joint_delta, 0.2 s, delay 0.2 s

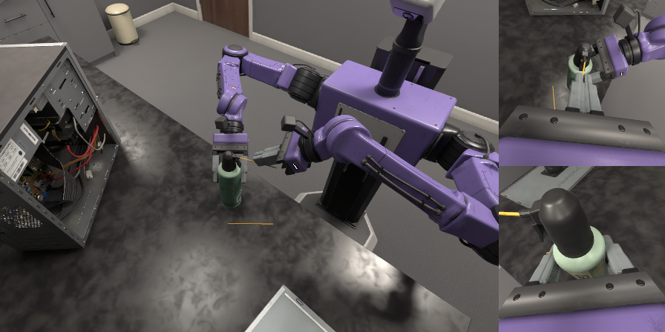R joints 134 90 58 135 75 46 2, 494 -213 120, 69 52 -51, 60 -80 -1, 65. L joints 103 24 105 104 74 62 3, 455 -139 221, 30 -76 -57, -93 -36 0, 1. Torso joints 643. Camera 798 117 729, -48 -41 -78, -63 78 -2

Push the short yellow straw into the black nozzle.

R500497500502494502502491 L509504497515483503533499
